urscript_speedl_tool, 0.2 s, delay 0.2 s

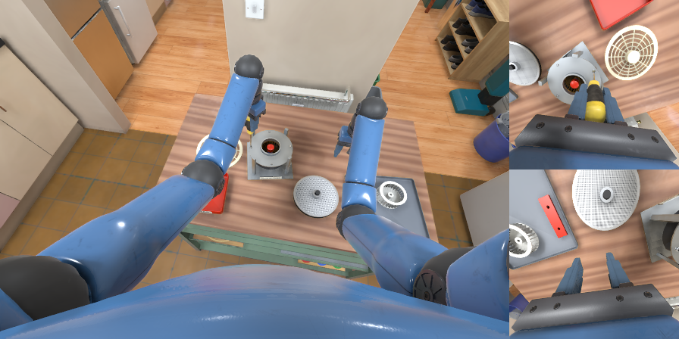R 326 704 459, -1 100 0, -97 -1 23, 44. L -15 629 533, 0 100 1, -72 -1 70, 27. Base. Head -1 61. Camera 873, 0 87 49, 100 0 0

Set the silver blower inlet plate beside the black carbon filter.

speedl(in_tool([0.000, 0.000, 0.000, 0.00, 0.00, 0.00]), a=5) # right
rq_move(135) # right
speedl(in_tool([-0.001, 0.003, -0.001, 0.01, -0.02, 2.09]), a=5) # left
rq_move(254) # left
set_base([0.000, 0.000, 0.00])
set_head([0.00, 0.00])
